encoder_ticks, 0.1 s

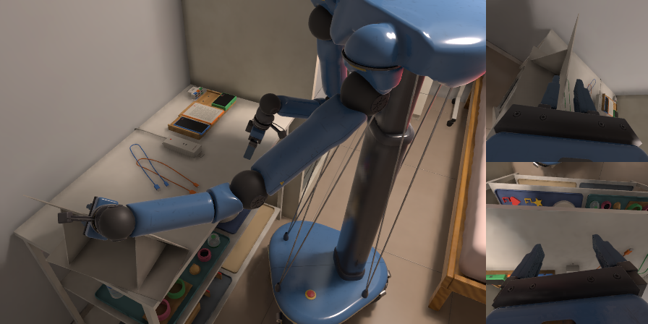R joints -24 -23 137 -13 -101 38, 327 -157 92, 29 -11 -95, 30 95 -2, 94. L joints 23 52 52 52 -83 157, 781 320 281, 55 -61 -57, -28 -78 57, 30. Torso joints 673. Base. Camera 410 1002 1054, -3 -74 -67, -100 5 -1
1770,1791,3604,1901,898,2477,94,2306,2643,2641,2635,1105,3830,30,673,0,0,2048

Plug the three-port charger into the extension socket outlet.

1900,1798,3595,1912,929,2374,94,2323,2602,2761,2628,1048,3861,30,673,0,0,2048
